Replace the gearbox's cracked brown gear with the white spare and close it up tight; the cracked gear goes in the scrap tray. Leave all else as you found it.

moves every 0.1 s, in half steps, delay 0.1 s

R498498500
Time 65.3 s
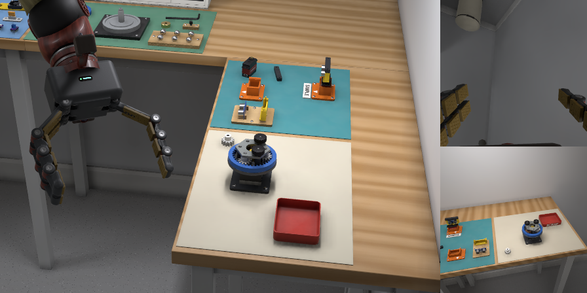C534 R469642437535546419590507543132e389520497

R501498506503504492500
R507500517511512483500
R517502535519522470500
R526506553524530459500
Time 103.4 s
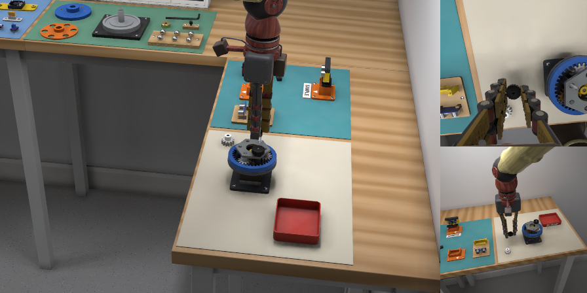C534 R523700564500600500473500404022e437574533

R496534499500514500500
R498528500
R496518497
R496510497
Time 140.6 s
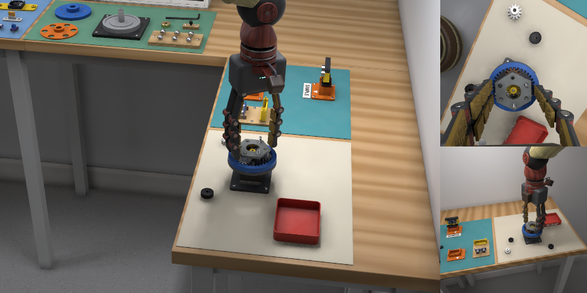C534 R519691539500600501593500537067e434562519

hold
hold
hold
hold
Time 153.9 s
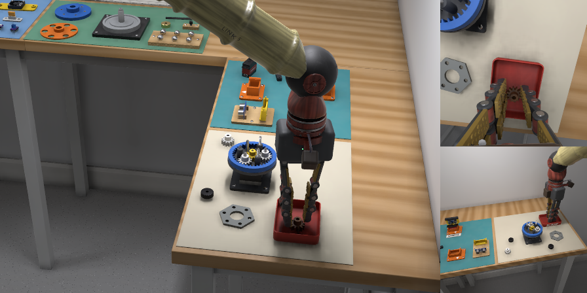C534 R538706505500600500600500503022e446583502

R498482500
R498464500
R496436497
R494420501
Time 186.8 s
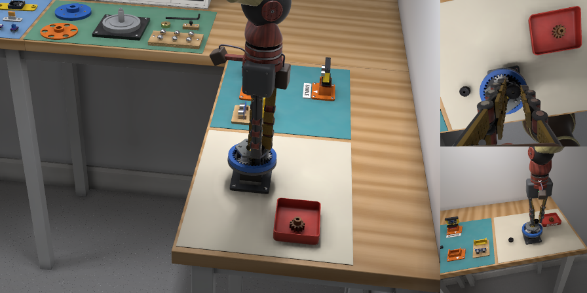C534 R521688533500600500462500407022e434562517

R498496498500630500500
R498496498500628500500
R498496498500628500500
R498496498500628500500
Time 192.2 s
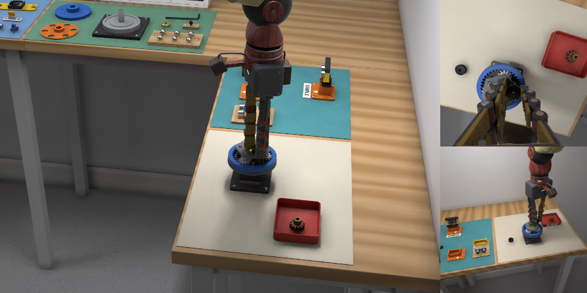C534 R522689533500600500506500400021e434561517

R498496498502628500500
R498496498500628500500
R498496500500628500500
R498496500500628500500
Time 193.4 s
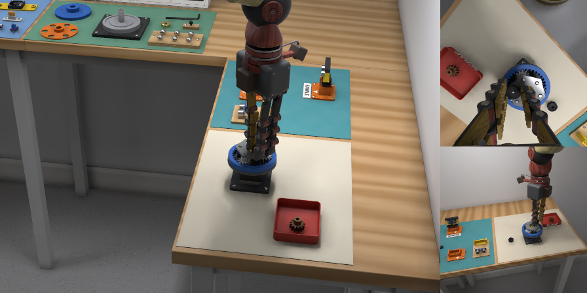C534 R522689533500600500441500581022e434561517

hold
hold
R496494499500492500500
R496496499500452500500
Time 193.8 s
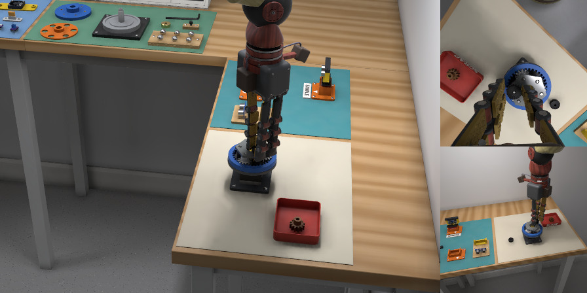C534 R522689533500600500443500582028e434561517

R498496498500406498500
R498496498500378498500
R498496498500372500500
R496496499500372500500
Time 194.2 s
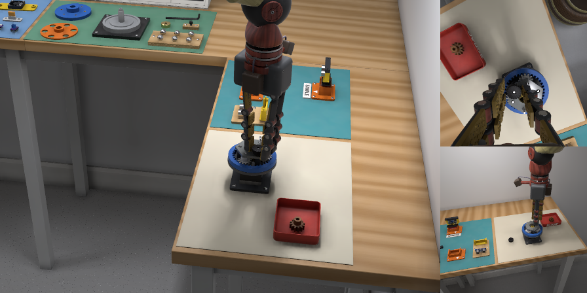C534 R522689533501600500409500542028e434561517

R496496497500374500500
R496494497500374500500
R496496497500374500500
R498498500500372498500
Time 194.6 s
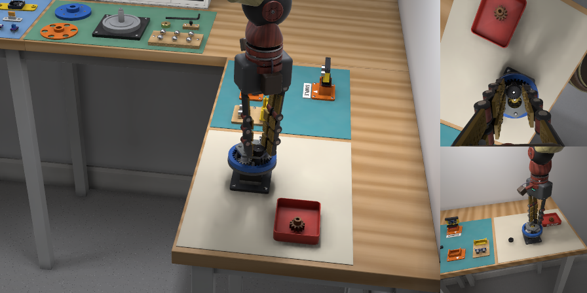C534 R522688533500600500410500456028e434561517

R498496498500372498500
R496496497500374500500
R496496497500374500500
R498498498500374500500
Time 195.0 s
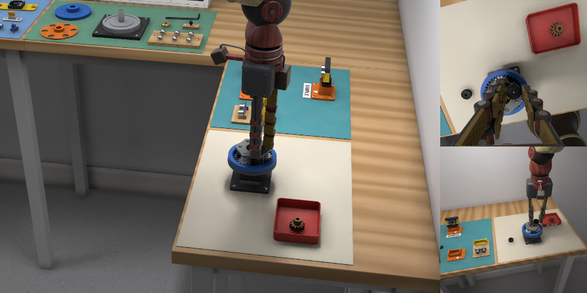C534 R522689533500600500478500402028e434561517

R498496498500372498500
R498496498500372498500
R496494499500374498500
R496496499500374500500
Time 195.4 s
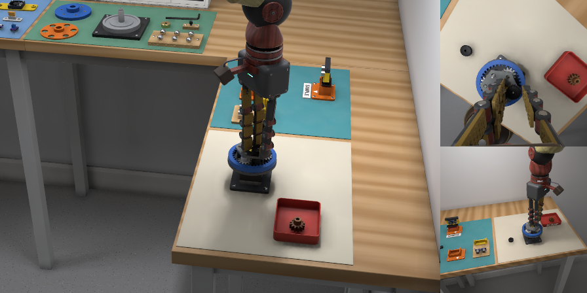C534 R522689533500600501562500421028e434561516

R496496499498372500500
R498498498500372498500
R498496498500380498487
R496496497500418498500
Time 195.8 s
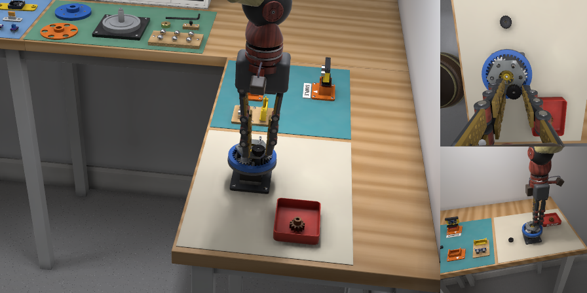C534 R522689533500600500600500498028e434561517

R496494497500458500500
R496496497500486500500
R498496498
hold
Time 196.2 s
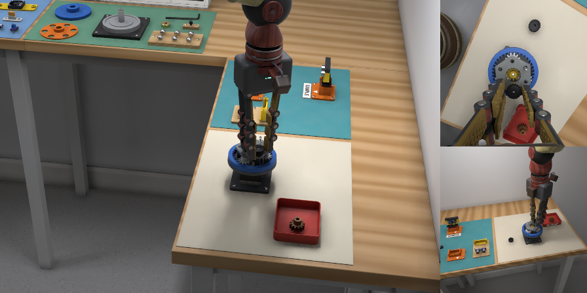C534 R522688533500600500593500537026e434561517

hold
hold
hold
hold
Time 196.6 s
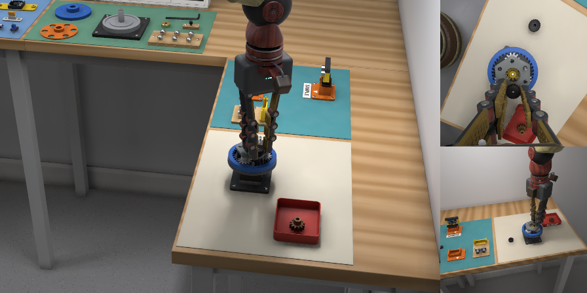C534 R522689533500600500593500537022e434561517

R496496499500500500504
hold
R494496499
hold
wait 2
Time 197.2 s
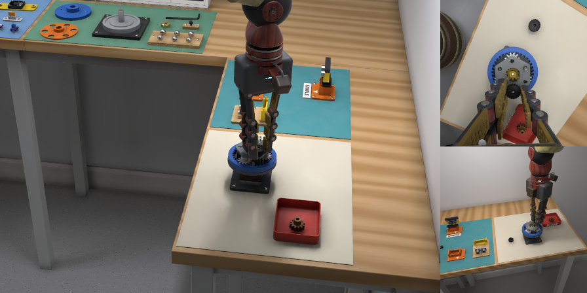C534 R522689533500600500593500537022e434561517

hold
R494496499500550500500
R494496499500600500500
R494496499502628500500
R496496499502630500500
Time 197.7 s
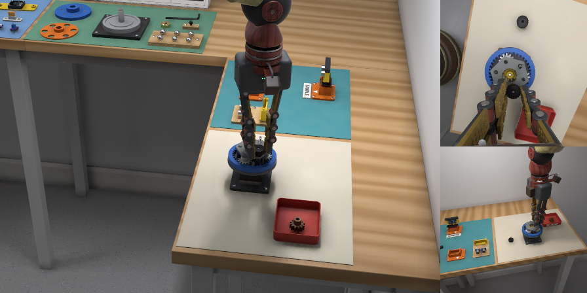C534 R522689533500600500600500506022e434560517

R496496499502630502500
R496496499502628502500
R496496499502630502500
R496496499502630500500
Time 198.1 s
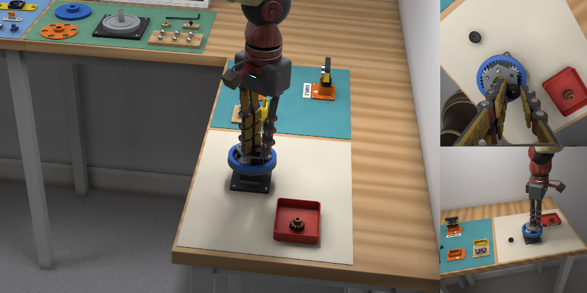C534 R522689533500600500567500426022e434561517

R496496499502630500500
R496496499502628500500
R498496500502628500500
R498496500502628500500
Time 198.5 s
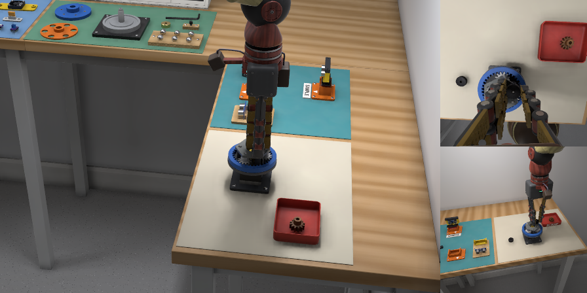C534 R521689533500600500483500401022e434560517

R498496500502628500500
R498496498502628500500
R498496498502630500500
R498496498500630500500
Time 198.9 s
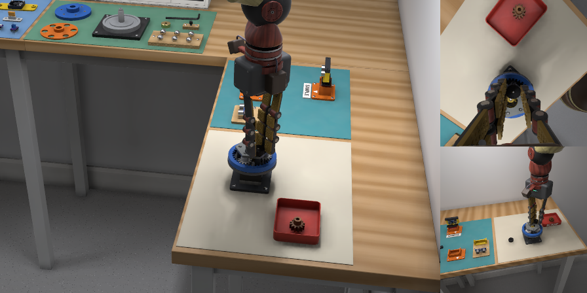C534 R521689533500600500413500451022e434561517

R496496497500628500500
R496496497500628500500
R496496497500628500500
R496496497500620500510
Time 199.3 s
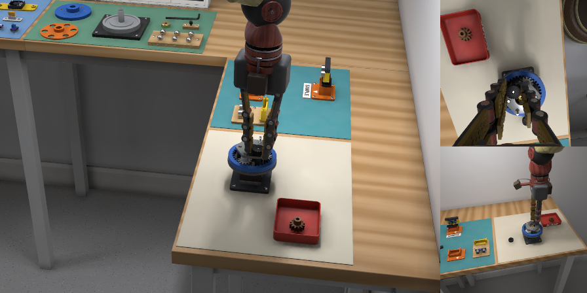C534 R522689533500600500408500538022e434560517

R496496497500578500506
R496496497502534500500
hold
R498496498500492500500
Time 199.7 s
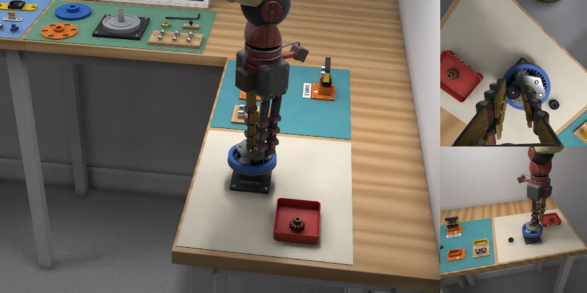C534 R521689533500600500443500582027e434560517

R498496500498450500500
R498496500500404500500
R498496500500378500500
R496496497500374500500
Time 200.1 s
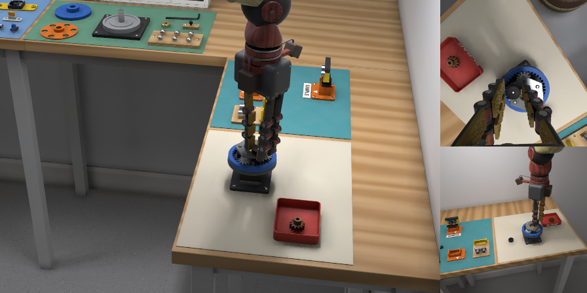C534 R522689534500600500420500561028e434560517

R496496497500372498500
R496496497500372498500
R498496498500374498500
R498496498500374500500
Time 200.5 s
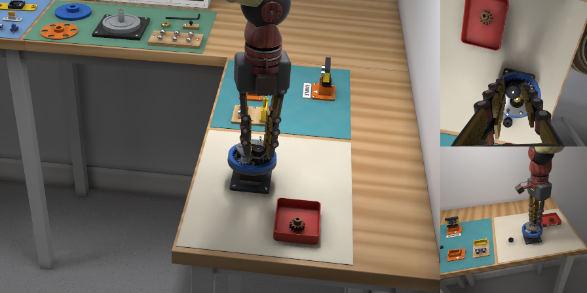C534 R521689533500600500403500476028e434560517

R498496498500372500500
R496496497500372500500
R496496497500374498500
R496496497500374498500
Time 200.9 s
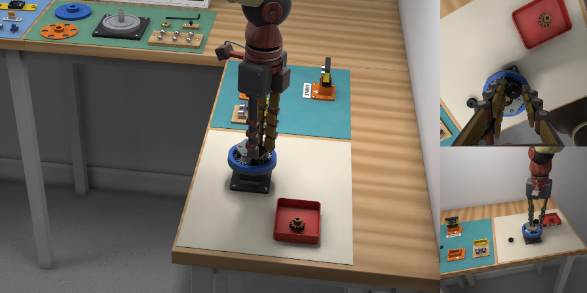C534 R522689533500600500457500410028e434560517

R498496498500374500500
R498496500498372500500
R498496500500372498500
R498496500500374498500
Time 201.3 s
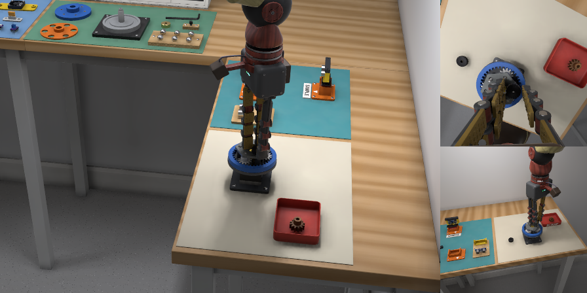C534 R522689533500600500543500410028e435561517

R496496497500374498500
R496496497500372500500
R496496497500372500500
R498496498500380498487
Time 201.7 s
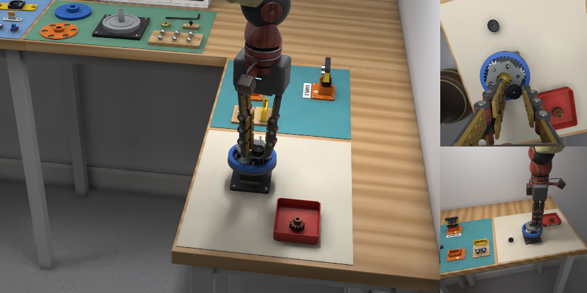C534 R521689533500600500597500476028e434560517

R498496498500418498500
R498496498500458498500
R498496500500486500500
hold
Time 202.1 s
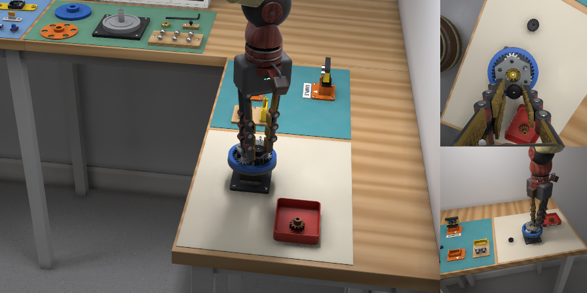C534 R522689533500600500594500535028e434560517

hold
R496496497
Re496528501
Re496528501
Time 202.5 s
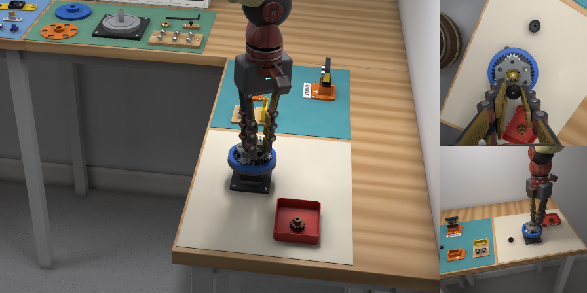C534 R522689533500600500593500537022e435561517

R496496497500500500504
hold
hold
R496496497500550500500
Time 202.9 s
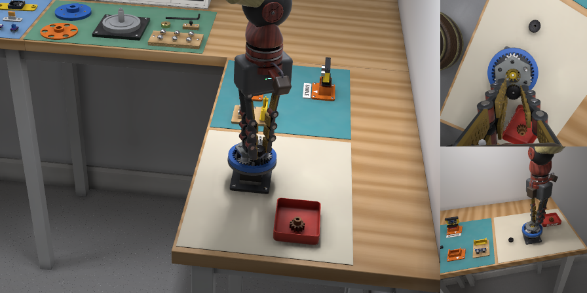C534 R522689533500600500593500537022e434562516

R496496497500600500500
R496496497500626500500
R496496497500628500500
R496496497500630502500
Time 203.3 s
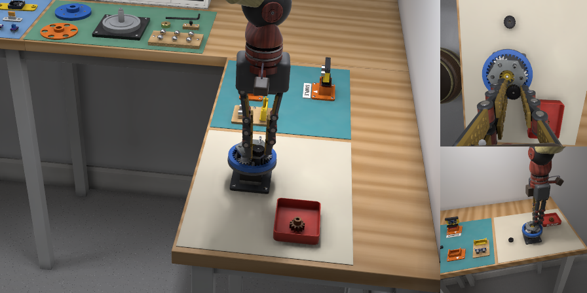C534 R522689533500600500599500484022e434562516

R496496497500630502500
R494496497500630502500
R494496497502628500500
R494496499502628500500
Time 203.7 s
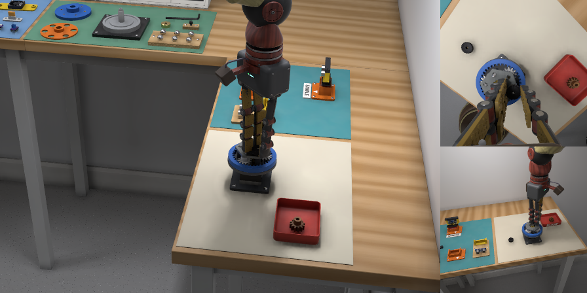C534 R522689533500600500548500412022e434562517

R494496499502628500500
R496496499502628502500
R496496499502628502500
R496496499502630502500
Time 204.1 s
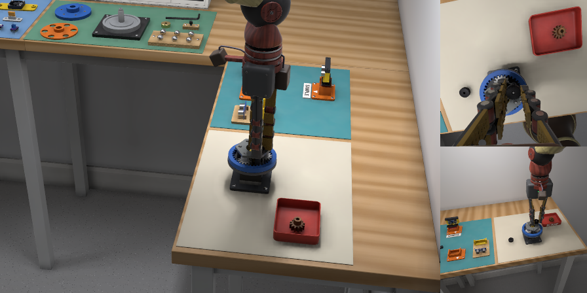C534 R522689533500600500462500407022e434561517

R496496499500630500500
R496496499500628500500
R496496499500628500500
R496496499502628500500
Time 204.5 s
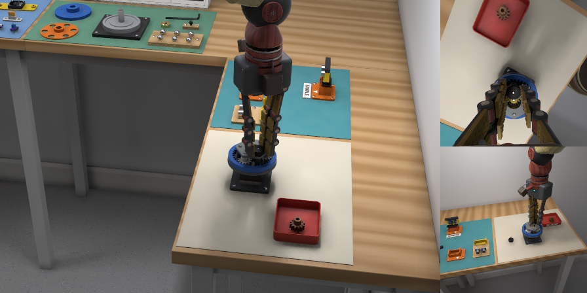C534 R522689533500600500404500472022e434562517

R496496499502628500500
R496496499502628500500
R496496499500620500510
R496496497500580502506
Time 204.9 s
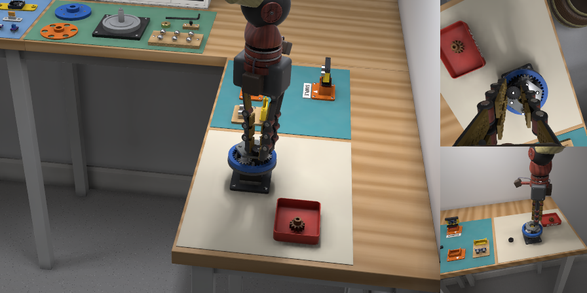C534 R522689533500600500418500558022e434561517

Re504524501
R496496497502506500500
hold
hold
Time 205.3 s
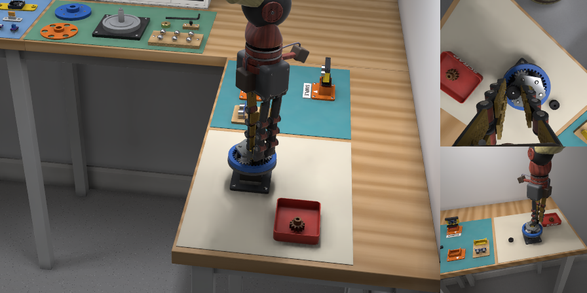C534 R521689533500600500443500582026e433562517

R500496498500492500500
R500496500500450500500
R498496500500404498500
R496496499500378498500
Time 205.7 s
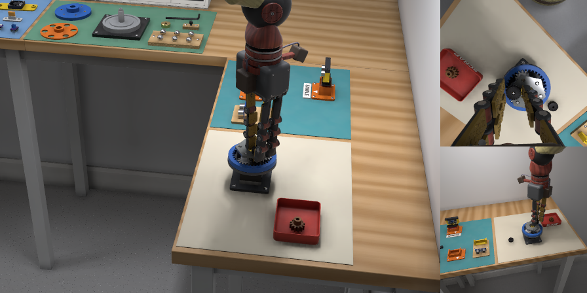C534 R522689533500600501434499575028e434562516

R496496497498374498500
R498494498498374500500
R498496498500374500500
R498496498500372500500
